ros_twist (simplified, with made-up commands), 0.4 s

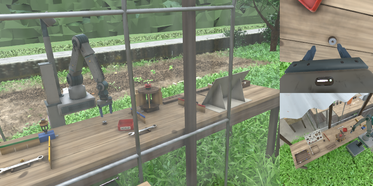R 175 -337 875, 0 1 -100, -97 -23 0, 74. Base. Camera -303 -1749 1464, 47 84 -29, 86 -51 -9

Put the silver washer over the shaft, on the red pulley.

twist: {linear: {x: -0.012, y: -0.002, z: -0.011}, angular: {x: 0.00, y: 0.00, z: 0.00}}
gripper: {position: 0.074}
cmd_vel: {linear: {x: 0.000, y: 0.000}, angular: {z: 0.000}}
